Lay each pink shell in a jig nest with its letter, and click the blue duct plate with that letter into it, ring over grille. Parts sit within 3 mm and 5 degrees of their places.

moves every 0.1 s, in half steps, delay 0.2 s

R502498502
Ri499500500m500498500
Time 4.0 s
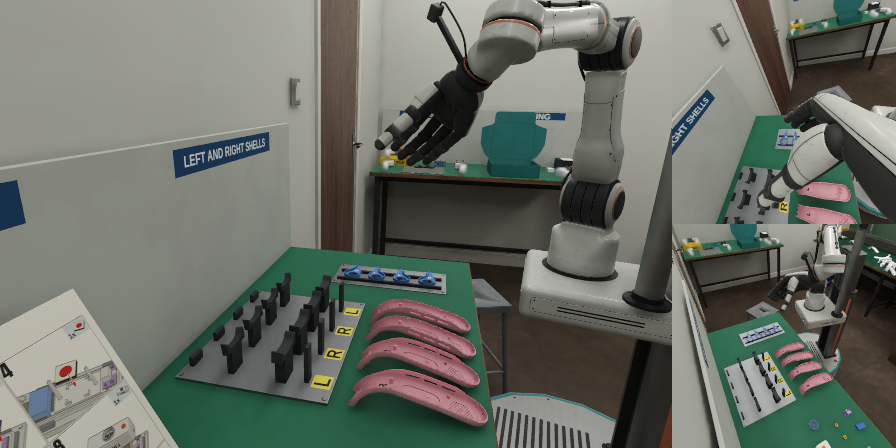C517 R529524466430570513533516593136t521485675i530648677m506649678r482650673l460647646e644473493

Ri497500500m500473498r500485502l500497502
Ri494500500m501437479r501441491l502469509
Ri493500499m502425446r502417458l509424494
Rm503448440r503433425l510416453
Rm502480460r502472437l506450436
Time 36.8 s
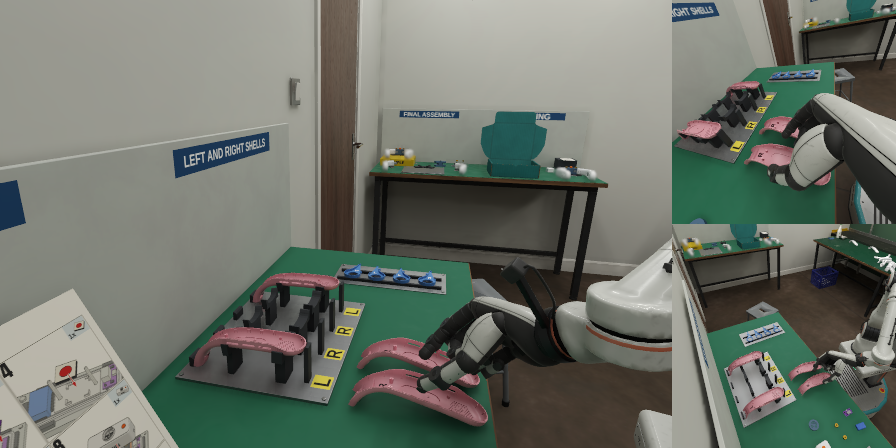C517 R537599390431571514521502598037t521526676i521608678m509562605r486557593l469555585e663512386

hold
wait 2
R500508500498500500500
R498520500
R498526502
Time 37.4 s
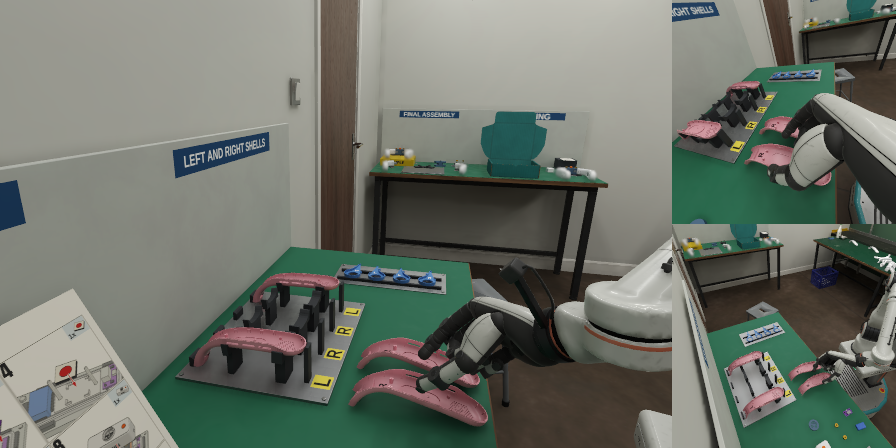C517 R537600390431571513521503598037t521526676i521608678m509561605r486557593l469555585e663512386

R500528502
R502526502
R502524500
R502518500
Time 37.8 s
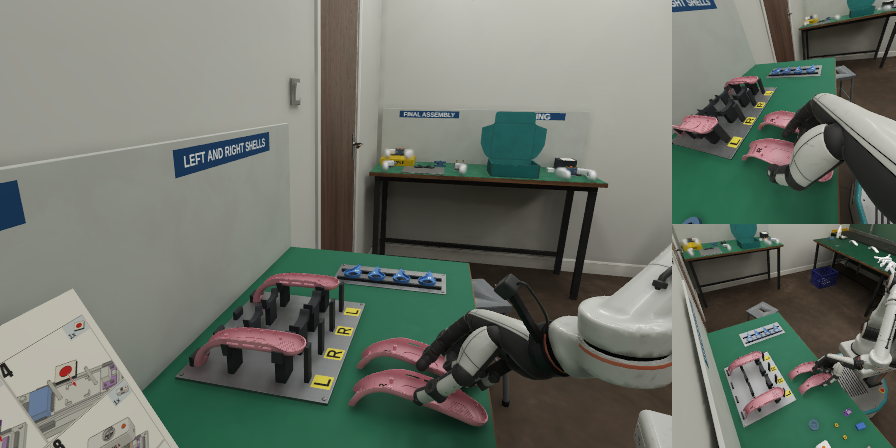C517 R536606390431571513522503598037t521526676i521608678m509562605r486557593l469555585e659512384

R502512500
hold
R502500502
hold
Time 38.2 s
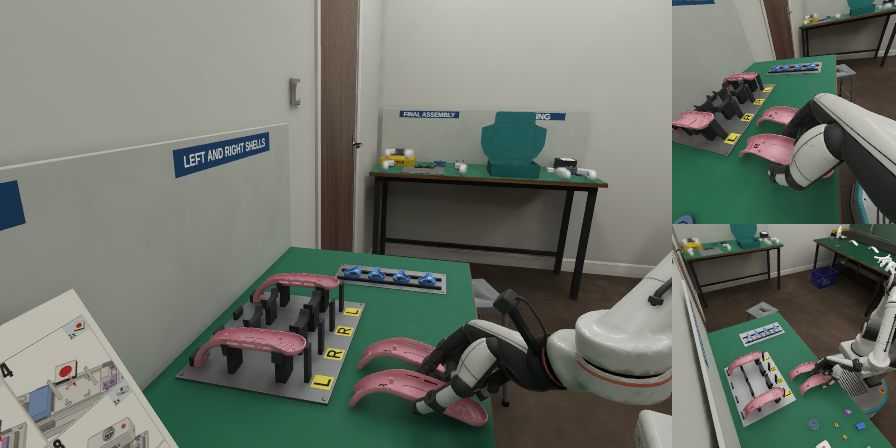C517 R536609390431571513521503598037t521526676i521608678m509562605r486557593l469555585e658512384

hold
Rt500503500i500497500
Rt500505500i500495500
Rt500505500i500495500
Rt500504500i500495500
Rt500504500i500495500
Rt500501500i500498500
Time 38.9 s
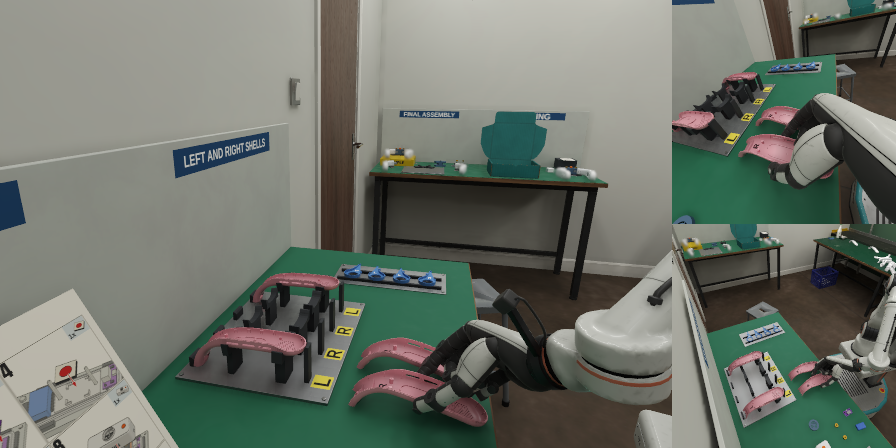C517 R536609390431571513522503598030t522531676i521603678m509561605r486557593l469555585e658512384

Rt500505499i500495499m500500497r500500498l501501498
Rt501506499i501493499m500499495r500500496l501501496
Rr500500496
Rt501508499i501492499m500500495r500500496l501501496
Rt500508499m500500495r500500496l501501496
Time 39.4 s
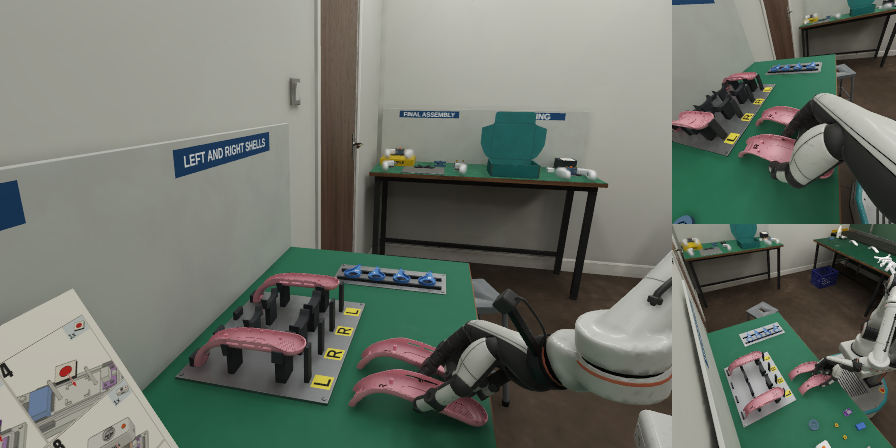C517 R536609390431571513522503598028t522532676i522601678m509561601r486557590l470556581e658512384

Rm500500496r500501496
Rm500500496r500501496l500501497
R502496500m500500496r500501496l500501497
R502476502m500500496r499501496l500501497
